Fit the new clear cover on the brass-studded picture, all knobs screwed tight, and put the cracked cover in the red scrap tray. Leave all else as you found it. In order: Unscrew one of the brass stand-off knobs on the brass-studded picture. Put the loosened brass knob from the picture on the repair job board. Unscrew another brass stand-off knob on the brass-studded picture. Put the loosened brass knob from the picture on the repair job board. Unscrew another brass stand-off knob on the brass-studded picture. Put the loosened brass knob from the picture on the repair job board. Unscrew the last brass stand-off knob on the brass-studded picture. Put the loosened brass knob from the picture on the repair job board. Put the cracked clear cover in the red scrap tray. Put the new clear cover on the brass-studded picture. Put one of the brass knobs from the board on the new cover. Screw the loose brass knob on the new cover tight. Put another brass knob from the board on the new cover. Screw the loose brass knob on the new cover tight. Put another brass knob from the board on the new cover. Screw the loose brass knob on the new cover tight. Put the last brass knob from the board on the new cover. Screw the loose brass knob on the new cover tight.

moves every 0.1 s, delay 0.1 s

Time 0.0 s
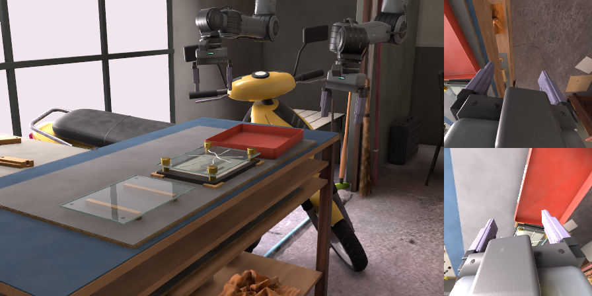C514 R493550637505600494600495495094e538503715 L582564586492600500572506431094e635502657

hold
R505501505 L501498500498506500500
R512502513499499501500 L503496499495517501493
R522505524498497502500 L506493498492530500500
R532507534498496502500 L508489497489541499494
R538508540498496503500 L509487496486548498500
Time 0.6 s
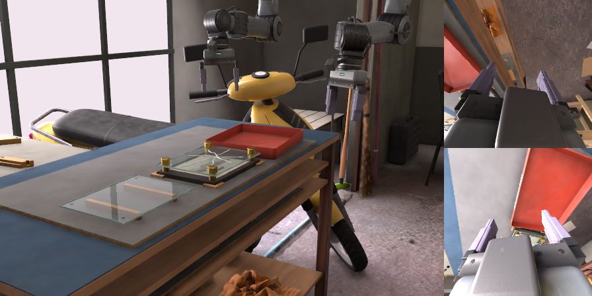C514 R500551645503600493600497498094e543503723 L583561585491599493545498411081e639503659

R540509543497495503500 L509486496485550497495
R541509544497495503500 L509486496484551495500
R542508544497495503500 L509486496483551493495
R541508544498495503500 L509486496482550490500
R541509544498496503500e506469558 L509485496482549488495e541495494
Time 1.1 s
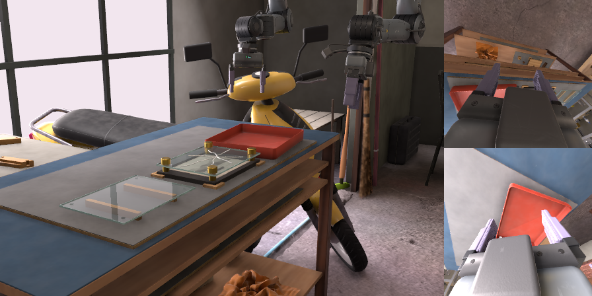C514 R523556668498599487600503507094e557496754 L589553583485596475451471418071e653503666

R542509543497496504500e496466556 L509485496482549487500e544492487
R542509544497495504500e490466548 L509485496481548485495e548488478
R541509543498495503500e491468540 L509485495481547483500e553482465
R541508543498495503500e497468533 L508485495480546481494e555473451
R542508543498495503500e503468528 L508485495479545480500e552462438
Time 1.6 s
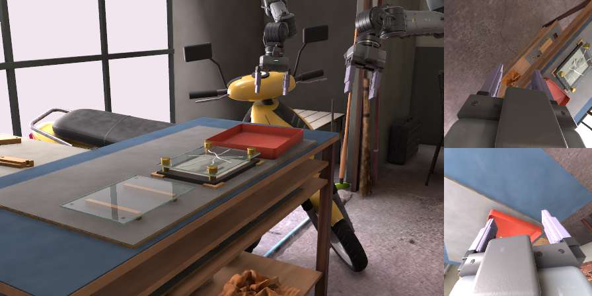C514 R546561692492598482598511515094e556478782 L593545580479588457402479504055e679497654

R542508544498496504500e496472523 L508485497479544478495e543453431
R541508543498496504500e478483516 L509485496479543476500e529449433
R540509543498495504500e468495508 L509485496479542474495
R537508541498495504500e473502502 L510486497479539473500
R534507538498496503500e487501500 L510487497479536473500
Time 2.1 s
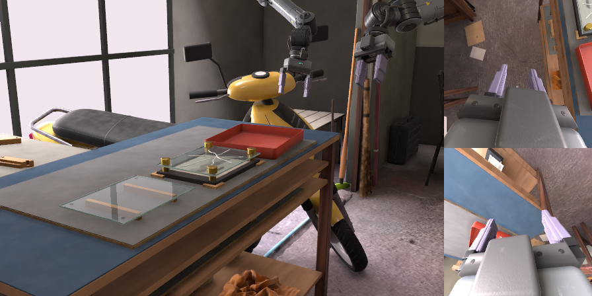C514 R570565716487596477595519524094e549467793 L598536578474577441441536573045e699472618

R528506531499497502500e502497502 L509488498480533473495
R520504522500498502500e508496502 L508488498480531473500
R514503514500498501500 L508489497481528475500
R508502507 L506491497484522479500
R503501502500500500500 L504494499489515484500
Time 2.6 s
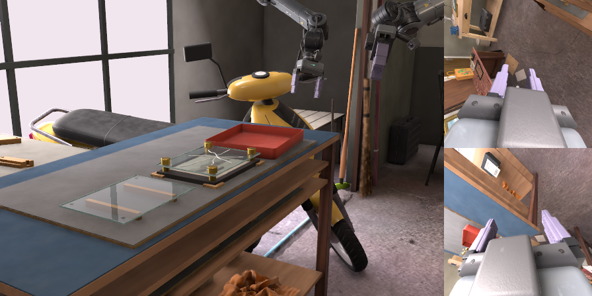C514 R582568729484595475593523528094e548466794 L603529576470565430513575565040e697462607

L501497500494508491500
L501499499498502497497
L500500499500500500497
L500500500500500500497
L500500500500500500497
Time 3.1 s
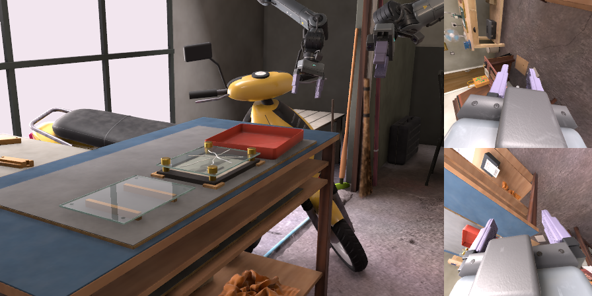C514 R582568729484595475593523528094e548466794 L603528576470563428527578557037e697463607

hold
hold
hold
B500501496
B500503490
R500500500 B500505482
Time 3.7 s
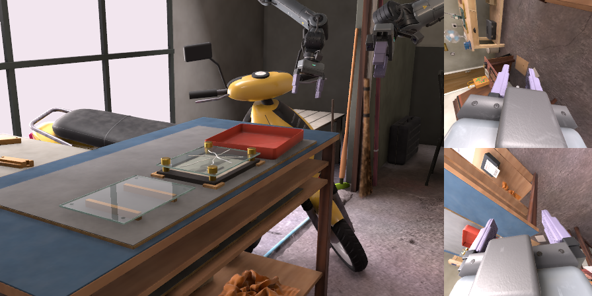C514 R583568729484595475594523527094e549466794 L603528576469563429528577557037e696463606

B500507475
B500509468
B500511461
B500512454
B501514448
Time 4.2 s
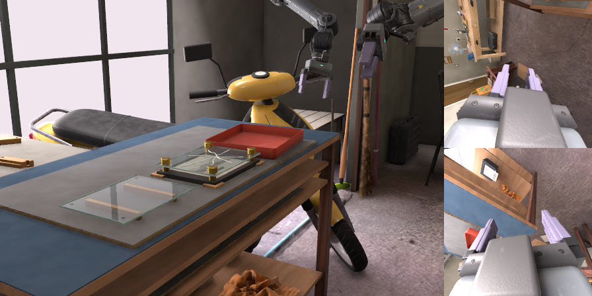C514 R590568729481595477596523516094e562466796 L592528574461563433535577553037e689463594

B501516443
B500517438
B500518434
B501519430
B501520426
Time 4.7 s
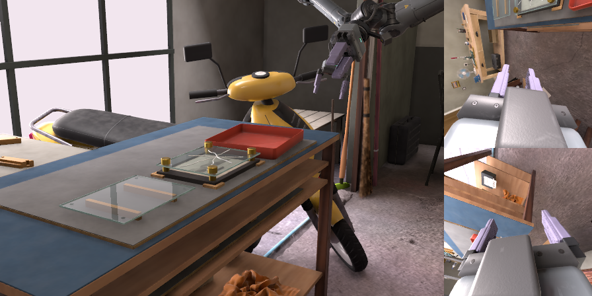C514 R605568725476595482597523493094e592466797 L570528574447563444546577543037e670463571

B501521423
B501522421
B502522419
B502522418
B501522418
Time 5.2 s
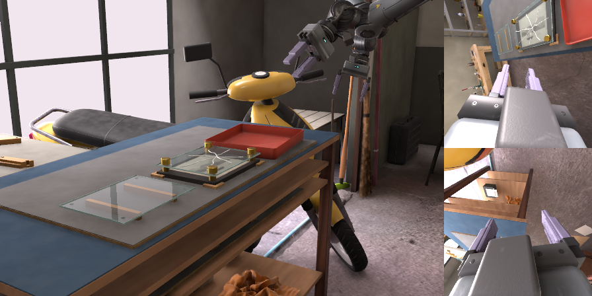C514 R621568714472595490590523464094e631466787 L542528581432563463557577527037e638463549

B501522419
B501522420
B501522421
B501521424
B501520428
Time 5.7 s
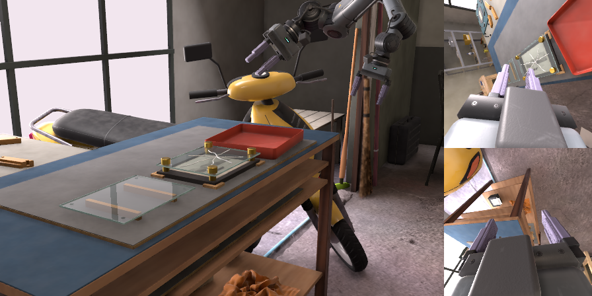C514 R634568699470595499575523437094e666466766 L518528597424563485563577508037e599463537

B501519431
B501517435
B501516440
B500515445
B500514451
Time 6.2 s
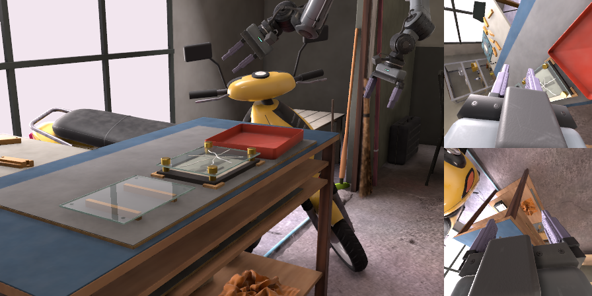C514 R640568684471595507557523421094e689466740 L502528615423563505563577493037e564463536

B500512457
L500500500 B500510464
B500508470
B500505477
B500502485
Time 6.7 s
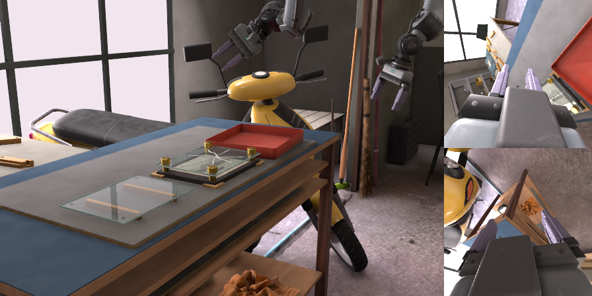C514 R642568675472595511544523413094e699466722 L496528626424563516561577483037e544463540

B500500493
hold
hold
hold
R500502500 L500502500
R500506500e500506500 L500506500e500506500
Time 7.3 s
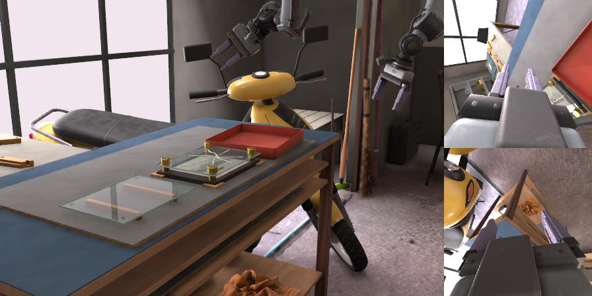C514 R643568675472595511543523412094e701466719 L495528629425563518561577482037e541463542

R500512500e500513500 L500512500e500513500
R500518500e500518500 L500518500e500519500
R500523500e499521499 L500523500e500521501
R500524500e499522499 L500525500e500522501
R500523500e499522500 L500523500e500521500
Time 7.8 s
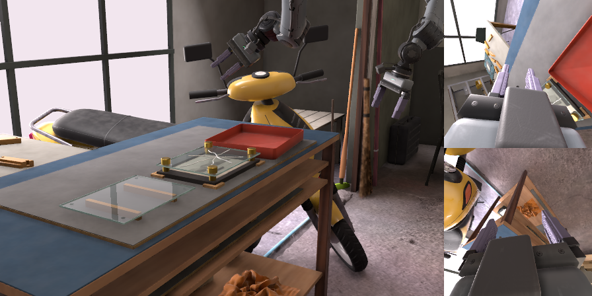C514 R643576675472595511543523412094e701473719 L495536628425563518561577482037e541470542

R500521500e500521500 L500521500e500521500
R500520500e500520500 L500520500e500521500
R500520500e500520500 L500519501e500520500
R500520500e500520500 L500519501e500520500
R500520500e500520500 L500519500e500520500
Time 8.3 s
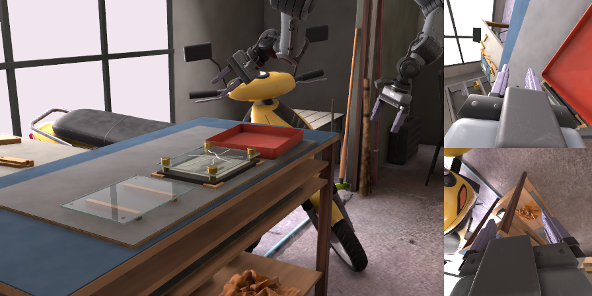C514 R643588675472595511543523412094e700485719 L495548628425563518561577482037e541482542

R500520500e500520500 L501520500e500520500
R500520500e500520500 L500521500e500520500
R500520500e500520500 L500521500e500520500
R500519500e500520500 L500519500e500520500
R500517500e501519501 L500517500e500519499
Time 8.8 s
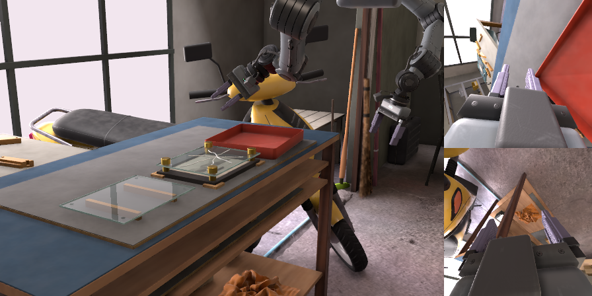C514 R643600675472595511543523412094e700496719 L495560629425563518561577482037e541493542

R500513500e502517501 L500513500e499517498
R500507500e501510501 L500507500e499510499
hold
hold
hold
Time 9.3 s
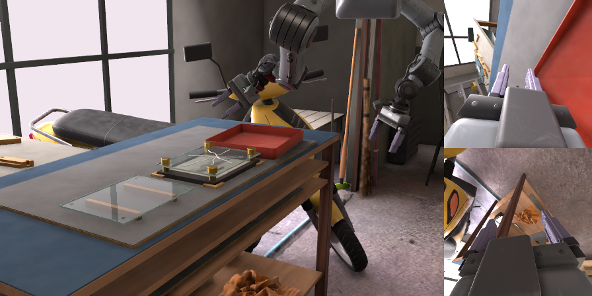C514 R643605675472595511543523413094e701503719 L495565629425563518561577482037e541500542

hold
hold
L502501494492506499500
L505501489484513498500
L507500485479518497500
L508500483476522496500
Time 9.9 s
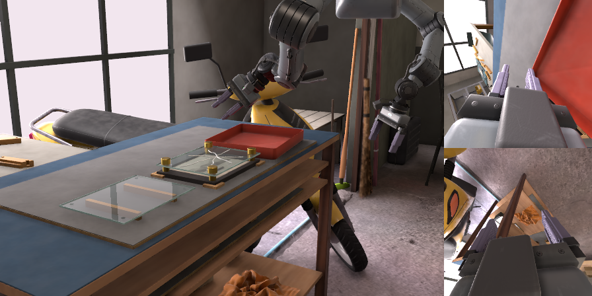C514 R643605675472595511543523412094e701503719 L497565625428567517558572462037e540493537

L509500482476524496500
L509501482478524496500
L509501483479524496500
L510501482478525495500
L510501480477529494500
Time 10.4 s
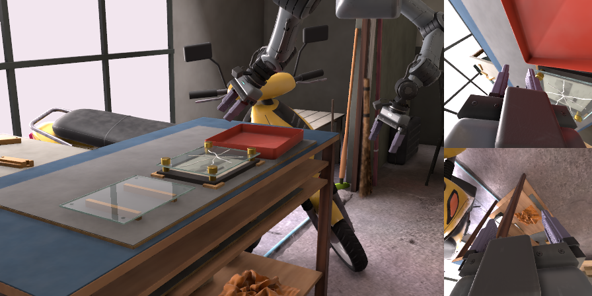C514 R643605675472595511543523412094e701503719 L501565616438577515536545418037e541479530

L511501477476533494500
L513501475475537493500
L514501474475541492500
L513501473477543491500
L514501472478544490500
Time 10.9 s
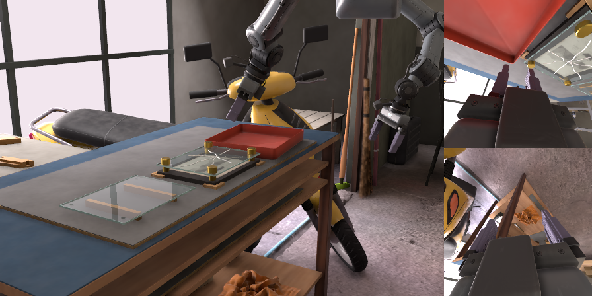C514 R643605675472595511543523412094e701503719 L507565604456589511476500403037e543467526

L513500472480545491500
L513500473483546490500
L513500473486547489500
L513500473488547489500
L513499474491545489500
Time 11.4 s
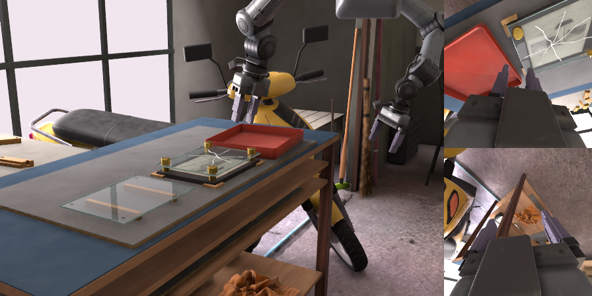C514 R643605675472595511543523412094e701503719 L514565588480598505409484461037e547459523

L512499477493542489500
L509499482495533492500
L506499488498522494500
L503500494499511497500
hold
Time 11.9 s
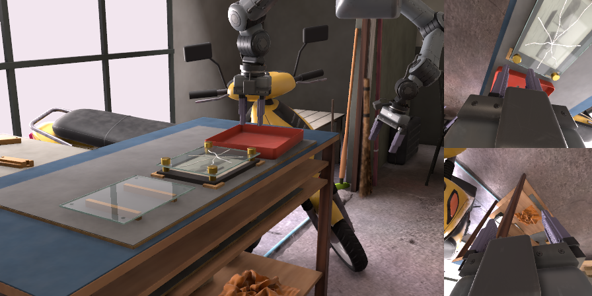C514 R643605675472595511543523412094e701503719 L519565577499600500404499529037e549455522

hold
hold
L501510501500502500500
L501521503500504500500
L500532504500505500500
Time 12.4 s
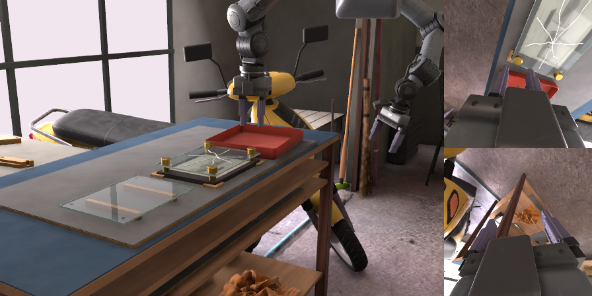C514 R643605675472595511543523412094e701503719 L519567577500600500406500533037e549457522

L499537505500506500500
L500532503500505500500
L500522501500503500500
L500511499
hold
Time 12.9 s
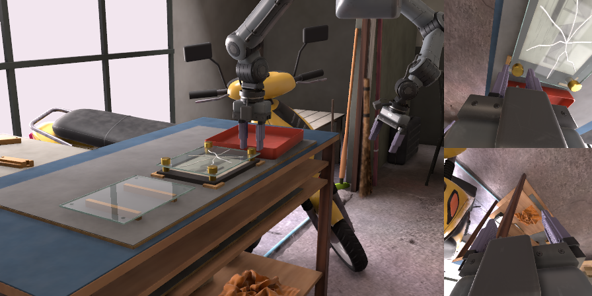C514 R643605675472595511543523412094e701503719 L519583578500600500409500542037e544467525

hold
hold
hold
L500500500500501500463
hold
L500500500500500500500
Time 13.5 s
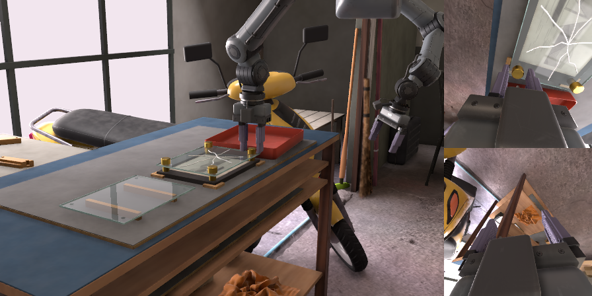C514 R643605675472595511543523412094e701503719 L519584578500600500410500543037e544467526

hold
hold
hold
L500500501500496500500
L500499501500476500500
